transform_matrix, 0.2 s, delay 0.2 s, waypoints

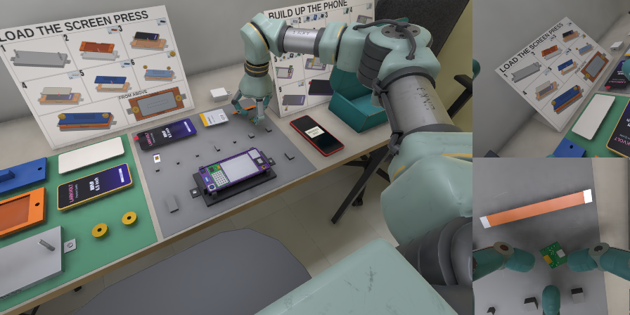R 576 -342 820, -1 0 -100, -70 -72 1, 35, tips 0 -25 132, 22 13 132, -22 13 133. L 503 277 1046, 75 -66 -6, -66 -75 -1, 142, tips 0 82 147, 71 -41 147, -71 -41 147. Base. Head -27 49. Camera 94 -35 1284, 58 -30 -76, -45 -89 0
right matrix: 0.717 -0.697 -0.006 0.576 -0.697 -0.717 -0.002 -0.342 -0.003 0.005 -1.000 0.820; gripper: 0.035; thumb: 0.000 -0.025 0.132; index: 0.022 0.013 0.132; middle: -0.022 0.013 0.133
left matrix: 0.040 -0.663 0.748 0.503 -0.046 -0.749 -0.661 0.277 0.998 -0.008 -0.061 1.046; gripper: 0.142; thumb: 0.000 0.082 0.147; index: 0.071 -0.041 0.147; middle: -0.071 -0.041 0.147
base: 0.000 0.000 0.000
head: -0.471 0.855

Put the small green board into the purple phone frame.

right matrix: 0.718 -0.696 -0.005 0.576 -0.696 -0.718 -0.002 -0.342 -0.002 0.004 -1.000 0.803; index: 0.023 0.013 0.133
left matrix: 0.039 -0.663 0.748 0.503 -0.046 -0.749 -0.661 0.277 0.998 -0.009 -0.060 1.046
head: -0.463 0.849
